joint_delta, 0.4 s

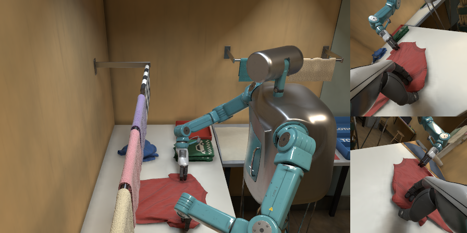R joints 38 40 -50 98 77 -64 -52, 419 -144 17, 1 1 -100, 6 100 1, 33, tips 15 22 125, 21 70 125, 4 70 125. L joints 36 44 -48 97 81 -64 -55, 419 178 17, 0 -1 -100, -8 100 -1, 33, tips 15 -23 124, 21 -70 125, 4 -70 125. Torso joints 312. Base. Camera 467 1136 986, 0 -89 -45, -100 0 0

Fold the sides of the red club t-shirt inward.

R502501500504498496505501t500501500i500501500m500501501 L501503501504500497501501t500499500i500500500m500500501 B500500500
